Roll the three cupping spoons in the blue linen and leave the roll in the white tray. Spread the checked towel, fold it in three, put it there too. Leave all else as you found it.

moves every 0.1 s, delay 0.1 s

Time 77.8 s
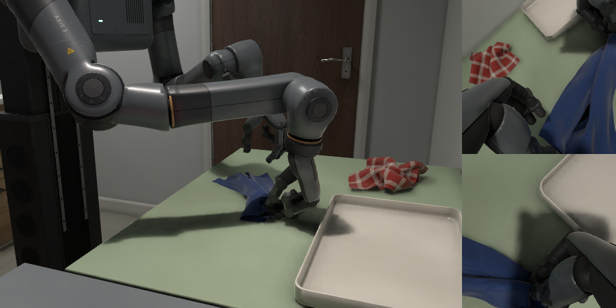C515 R515580443434570528570571489000t515538624i524550625m506548625r486543556e441526427 L508567499479597508407478528042t517482623i526424625m506424625r487460567e447538574

L466499502498494490500
L477499501499496493500
L489500500499498497500
L497501500
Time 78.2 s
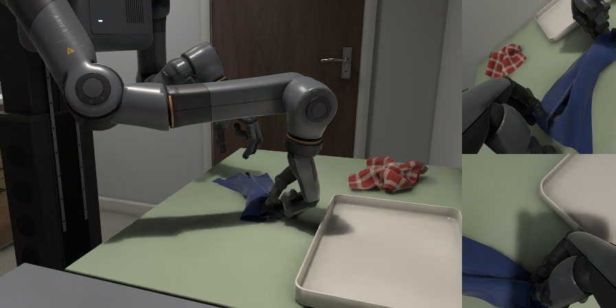C515 R515580443434570528570571489000t515538624i524550625m506548625r486543556e440526427 L497566499490599504403490522040t517482623i526425625m506425625r487460567e437535580

hold
hold
hold
hold
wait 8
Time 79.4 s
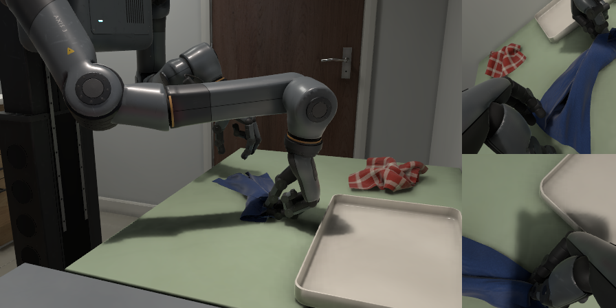C515 R515580443434570528570571489000t515538624i524550625m506548625r486543556e440526427 L497567499490599504403489523040t517482623i526425625m506425625r487460567e437535580

hold
hold
hold
hold
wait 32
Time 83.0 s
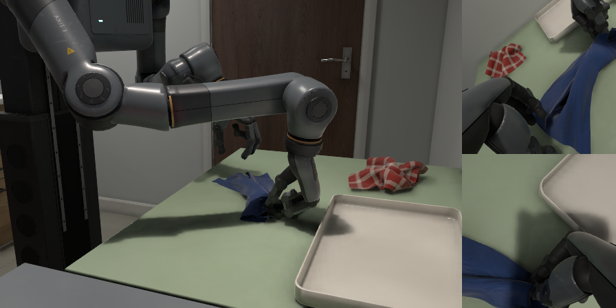C515 R515580443434570528570571489000t515538624i524549625m506548625r486543556e440526427 L497567499490599504403489523040t517482623i526425625m506425625r487460567e437535580

hold
hold
hold
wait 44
L499503499500497499500t500497500i500504500m500504500
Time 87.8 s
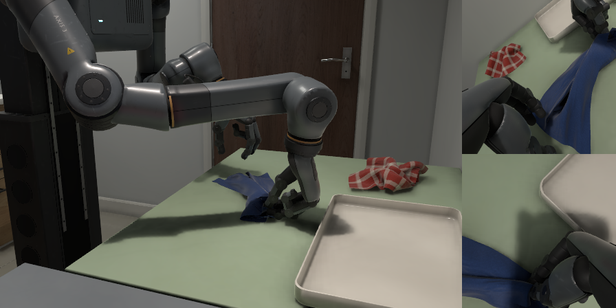C515 R515580443434570528570571489000t515538624i524549625m506548625r486543556e440526427 L497567499490599504403489523040t517482623i526425625m506425625r487460567e437535580

L498506497500494498500t500495500i500505500m500505500
L497508496500490497500
L497511495500486497500t499500500i500501500m500501500
L496512494500485497500t500494499i500504499m500504499r500500499
